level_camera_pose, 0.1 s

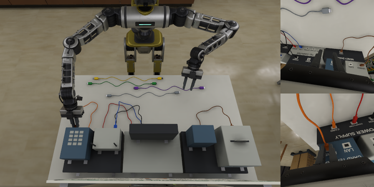R -380 927 253, -1 82 -57, 100 0 -1, 12. L 277 884 471, -13 81 -58, 98 0 -22, 33. Base. Camera 1864, -1 90 44, 100 1 0
R405732313499582443600500499012 L569721368487581442598500478033 B500500500

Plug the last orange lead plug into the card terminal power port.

R405732313499581441600500499000 L568722368492581442599500486033
